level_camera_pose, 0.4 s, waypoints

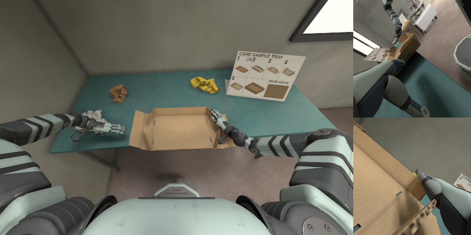R 232 647 401, -33 85 42, -15 -48 86, 25, tips 47 87 63, 23 121 81, 4 129 86, -15 122 82. L -363 625 312, 21 98 1, -98 21 -3, 81, tips 13 31 89, 18 -110 90, 3 -111 91, -11 -111 88. Base. Head 0 55. Camera 1466, 0 82 57, 100 0 0
R558662350467585542485452586025t500500500i500500500m500500500r500500500 L409656328521598501402521497081t500500500i500500500m500500500r500500500 B500500500 E500500

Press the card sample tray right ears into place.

R558664349467585542485451586025i500501499r500501499 L409659328521598501402521497081
